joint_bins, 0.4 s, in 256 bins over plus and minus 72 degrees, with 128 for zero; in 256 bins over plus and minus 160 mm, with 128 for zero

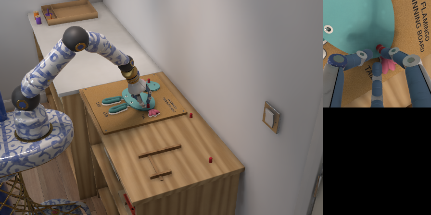R joints 22 38 37 108 -50 28 101, 587 56 58, 33 3 -94, 56 -81 17, 18, tips 0 -17 146, 15 7 148, -15 9 147. Torso joints 517. Base. Camera 45 -1510 1151, 31 77 -56, 92 -38 -2

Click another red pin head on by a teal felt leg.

138 123 129 128 133 129 120 44 128 125 128 131 131 126 125 130 128 128 128 128 128
